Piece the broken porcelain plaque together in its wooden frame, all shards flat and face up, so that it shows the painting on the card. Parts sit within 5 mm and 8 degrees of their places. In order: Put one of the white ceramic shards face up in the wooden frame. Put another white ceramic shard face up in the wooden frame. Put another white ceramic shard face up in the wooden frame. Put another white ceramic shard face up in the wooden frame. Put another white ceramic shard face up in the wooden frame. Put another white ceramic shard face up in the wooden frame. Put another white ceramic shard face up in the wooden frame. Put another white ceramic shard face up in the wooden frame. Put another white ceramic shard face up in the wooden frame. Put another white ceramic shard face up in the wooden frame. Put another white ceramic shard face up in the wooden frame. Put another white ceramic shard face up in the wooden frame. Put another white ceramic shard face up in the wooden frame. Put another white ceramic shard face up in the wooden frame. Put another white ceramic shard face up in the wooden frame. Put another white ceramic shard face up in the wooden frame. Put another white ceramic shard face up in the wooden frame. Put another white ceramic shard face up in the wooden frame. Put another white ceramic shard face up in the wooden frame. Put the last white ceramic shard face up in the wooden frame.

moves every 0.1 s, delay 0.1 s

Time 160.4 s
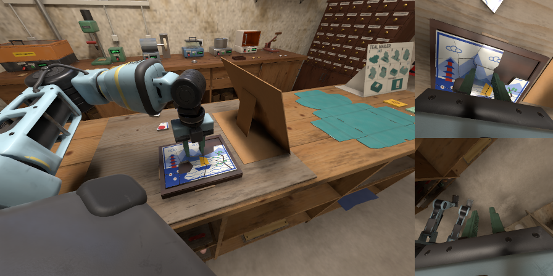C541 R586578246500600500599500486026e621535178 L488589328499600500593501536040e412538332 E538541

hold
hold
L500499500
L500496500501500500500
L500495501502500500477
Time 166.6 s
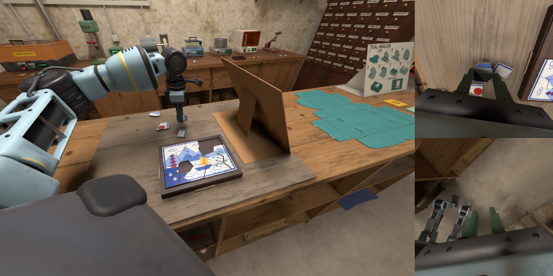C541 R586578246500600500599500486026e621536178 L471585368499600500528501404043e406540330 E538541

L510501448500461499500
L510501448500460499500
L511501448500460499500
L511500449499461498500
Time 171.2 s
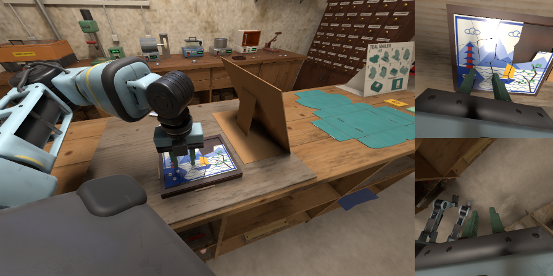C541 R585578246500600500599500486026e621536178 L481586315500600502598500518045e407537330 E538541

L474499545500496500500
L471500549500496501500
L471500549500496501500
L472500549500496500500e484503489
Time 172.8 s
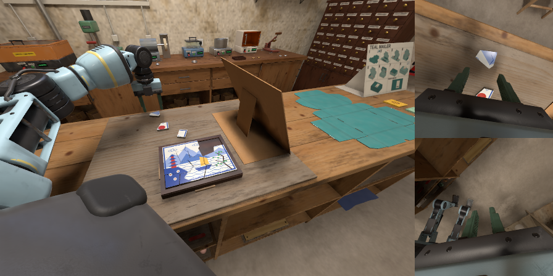C541 R586578246500600500599500486026e621536178 L435586394500600499592500539063e400541327 E538541

hold
hold
hold
L500509500500499500500
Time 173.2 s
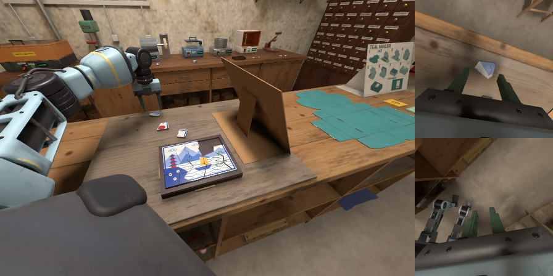C541 R586578246500600500599500486026e621536178 L433588398500600500592500539063e402541328 E538541

L500518500
L500519500
L500514500
L500508500
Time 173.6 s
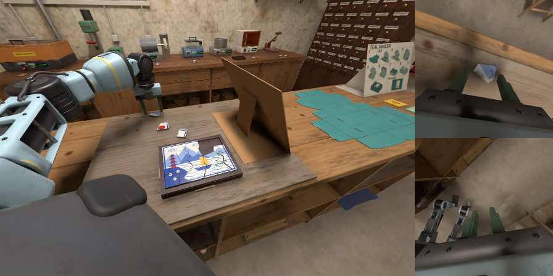C541 R586578246500600500599500486026e621536178 L433594398500600500592500540063e402543328 E538541

hold
hold
L501500500500500500460
L500500500500500500460
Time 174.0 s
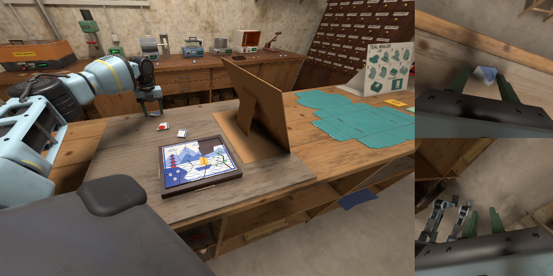C541 R586578246500600500599500486026e621536178 L433596398500600500592500540061e402543328 E538541

L500500500500500500460
L500500500500500500490
L500500500500500500490
L500500500500500500490
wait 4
L500488500501500500500
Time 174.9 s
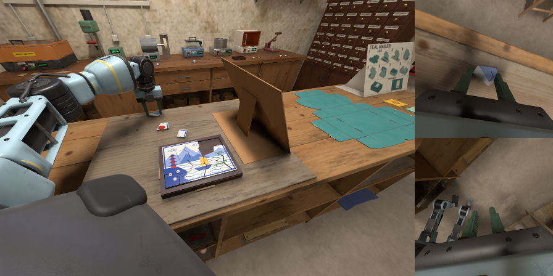C541 R586578246500600500599500486026e621536178 L433596398500600500592500540049e402543328 E538541

L501477500501501500500
L506474494501508500500
L514480487500518500500
L521488479500529500500
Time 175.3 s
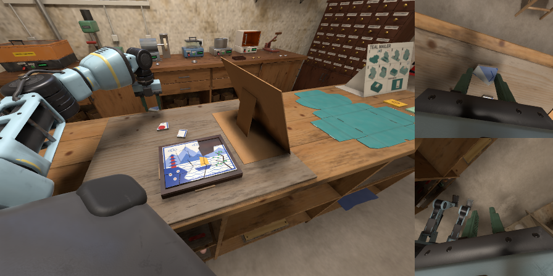C541 R586578246500600500599500486026e621536178 L434587396500600501595500532049e401541328 E538541

L527496473499537500500e493498495
L530500470499541501500e495498496
L531500470499542500500e497498498
L530501469499542500500
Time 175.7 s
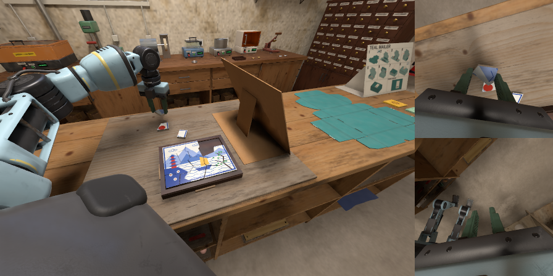C541 R586578246500600500599500486026e621536178 L448585383500600502595500469049e398541326 E538541

L530500470499541500500
L530500470498541501500
L531500470498541501500
L531500470499541500500
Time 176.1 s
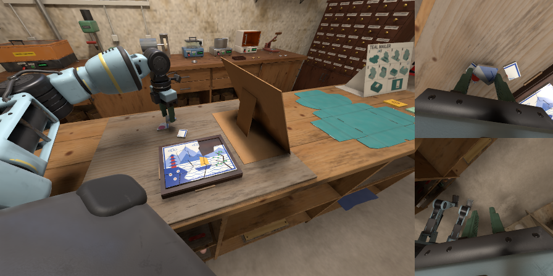C541 R586578246500600500599500486026e621536178 L461585370500600500560500420049e399541327 E538541

L530500469499542500500e508497503
L530500469499542500500e511495505
L530500470500541500500e512497506
L530500470500541500500e516497507
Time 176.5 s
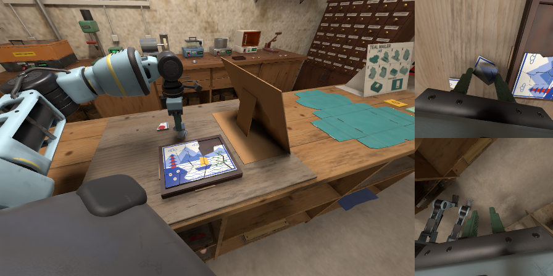C541 R586578246500600500599500486026e621536178 L472585358500600500509500400049e402540328 E538541

L530500470499541501500e518497508
L530500470499541501500e521495508
L530500470499541500500
L530500470500541500500
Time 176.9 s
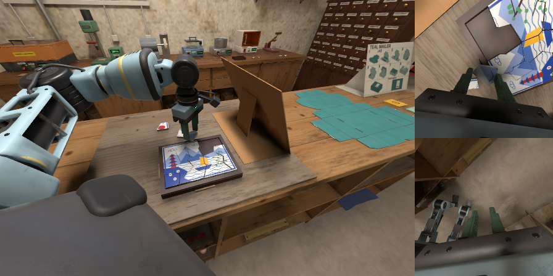C541 R586578246500600500599500486026e621536178 L485585345500600500449500414049e410538331 E538541

L529500471500540500500
L524502476500533500500
L517504483499524500500
L509504491500513500500
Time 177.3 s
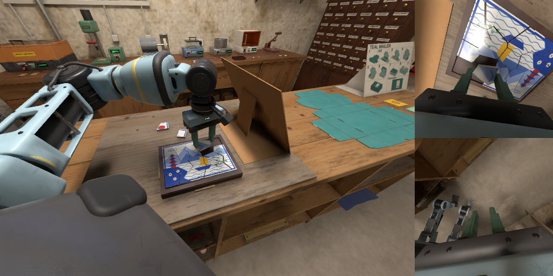C541 R585578246500600500599500486026e621536178 L496586334500600500412500452049e420538334 E538541

L503501497500504500500
hold
hold
L500502500
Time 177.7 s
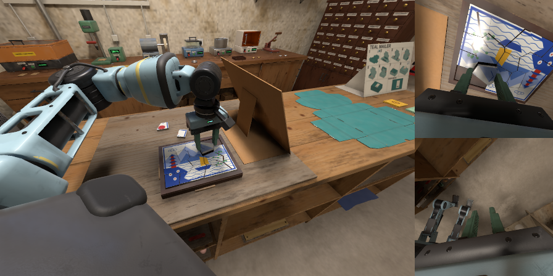C541 R586578246500600500599500486026e621536178 L498586333500600500409500458049e422538335 E538541

L501504500
L500506499
L500506499e499499500
L500505499
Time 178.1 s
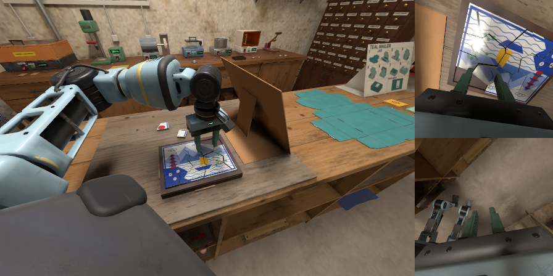C541 R586578246500600500599500486026e621536178 L498589333500600500409500458049e422539335 E538541

L500502499
L500501498
hold
L500500500
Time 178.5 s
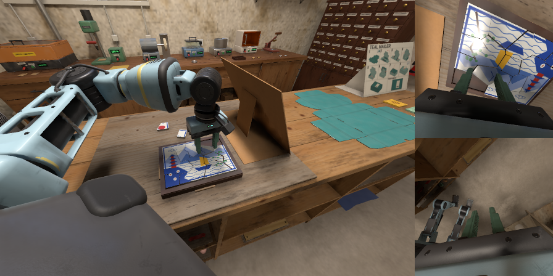C541 R586578246500600500599500486026e621536178 L498590332500600500409500458049e422539335 E538541

hold
L500500500500500500510
L500500500500500500506
L500499500
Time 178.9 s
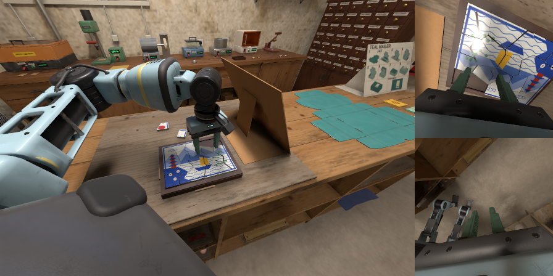C541 R586578246500600500599500486026e621536178 L498590332500600500409500458059e422539335 E538541

L500494500501500500500
L498489501501498500504
L491489508501492500500
L481492517500484500500
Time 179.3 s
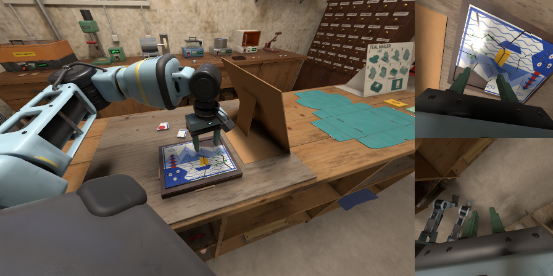C541 R586578246500600500599500486026e621536178 L497587333500600501410500456059e422538335 E538541

L468495527500473500500
L459498535500465500500
L455500538500462500500e464502486
L455501539500461500500
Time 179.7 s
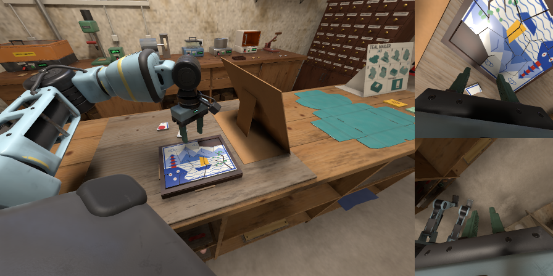C541 R586578246500600500599500486026e621536178 L481585347499600500442500418059e407539330 E538541

L455500539500461499500
L455500538500461499500
L455500538501461500500
L456501537501463500500
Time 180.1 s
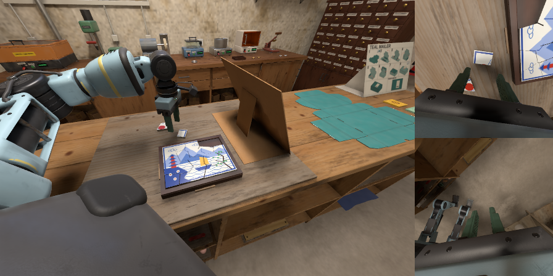C541 R586578246500600500599500486026e621536178 L464585361500600499490500400059e398541326 E538541

L464506530500470500500
L474510522500478500500
L487508512501489501500
hold
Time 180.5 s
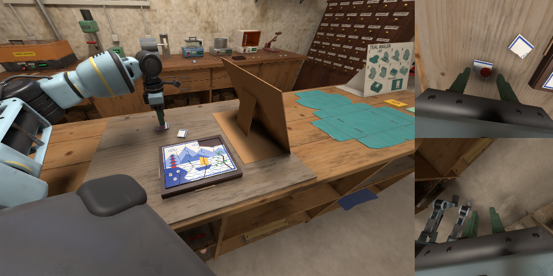C541 R586578246500600500599500486026e621536178 L450588373500600499531499405059e393543323 E538541

hold
L501500500500500500500
L500500500
L500501500
L500508500
